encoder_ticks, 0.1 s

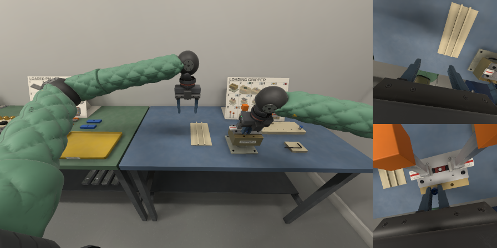R joints 92 52 -85 130 -105 86 -114, 655 -149 143, 36 7 -93, 21 -98 1, 15. L joints 95 44 -80 117 99 -101 87, 664 136 212, 0 0 -100, 23 -97 0, 68. Torso joints 585. Base. Camera 148 20 510, 79 19 -58, 23 -97 0
3092,2635,1086,3527,849,3029,754,15,3132,2553,1138,3376,3179,904,3037,68,585,0,0,2048

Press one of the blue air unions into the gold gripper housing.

3088,2636,1083,3531,836,3026,758,0,3133,2553,1139,3375,3179,903,3036,68,584,0,0,2048
